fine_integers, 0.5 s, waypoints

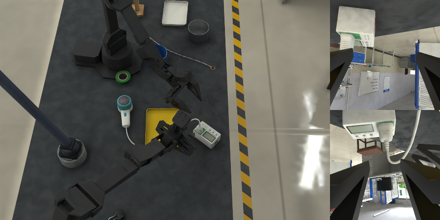R 419 102 131, 40 70 -59, -85 52 4, 32. L 419 245 85, 74 -38 -55, 45 89 -1, 66. Camera 516 -652 1454, -12 53 -84, 98 18 -3
41937,10203,13128,-10946,19853,6034,3212,41872,24547,8467,4966,21113,-2776,6569

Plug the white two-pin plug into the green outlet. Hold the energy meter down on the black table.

done
